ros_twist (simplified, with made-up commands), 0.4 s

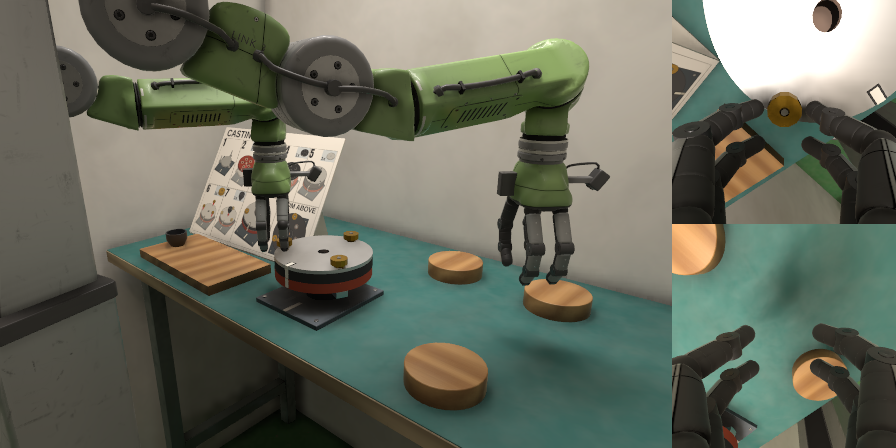R 372 -428 141, 0 0 -100, -84 -55 0, 49, tips 18 -33 147, 18 33 146, -18 33 147, -18 -32 147. L 356 16 109, 0 0 -100, -81 -58 0, 36, tips 19 26 146, 18 -26 147, -18 -25 146, -18 25 146. Base. Camera -304 -528 406, 81 50 -30, 52 -85 -2

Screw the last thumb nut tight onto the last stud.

right_twist: {linear: {x: 0.000, y: 0.000, z: 0.000}, angular: {x: 0.00, y: 0.00, z: 0.00}}
right_gripper: {position: 0.050}
right_thumb: {thumb_x: 0.000, thumb_y: 0.000, thumb_z: 0.000}
right_index: {index_x: 0.000, index_y: 0.000, index_z: 0.000}
right_middle: {middle_x: 0.000, middle_y: 0.000, middle_z: 0.000}
right_ring: {ring_x: 0.000, ring_y: 0.000, ring_z: 0.000}
left_twist: {linear: {x: -0.014, y: -0.023, z: 0.000}, angular: {x: 0.01, y: 0.00, z: 1.54}}
left_gripper: {position: 0.036}
left_thumb: {thumb_x: 0.000, thumb_y: 0.000, thumb_z: 0.000}
left_index: {index_x: 0.000, index_y: 0.000, index_z: 0.000}
left_middle: {middle_x: 0.000, middle_y: 0.000, middle_z: 0.000}
left_ring: {ring_x: 0.000, ring_y: 0.000, ring_z: 0.000}
cmd_vel: {linear: {x: 0.000, y: 0.000}, angular: {z: 0.000}}
